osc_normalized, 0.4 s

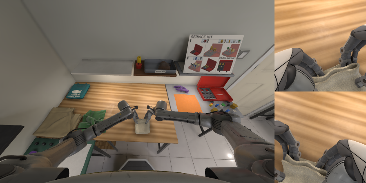R 485 -79 51, -51 42 -75, 82 -1 -57, 30, tips 15 27 134, 25 74 135, 7 74 136, -11 74 131. L 484 0 49, -53 -39 -75, -82 2 57, 30, tips 15 -28 135, 25 -74 135, 6 -74 135, -11 -74 131. Base. Head 0 48. Camera 134 -1 837, 67 0 -75, 0 -100 0

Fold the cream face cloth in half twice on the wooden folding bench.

[0.067, -0.005, 0.009, 0.000, 0.000, 0.000, 0.42, 0.000, 0.000, 0.000, 0.000, 0.000, 0.000, 0.000, 0.000, 0.000, 0.000, 0.000, 0.000, 0.064, 0.001, 0.009, 0.000, 0.000, 0.000, 0.43, 0.000, 0.000, 0.000, 0.000, 0.000, 0.000, 0.000, 0.000, 0.000, 0.000, 0.000, 0.000, 0.000, 0.000, 0.000, 0.000, 0.000]
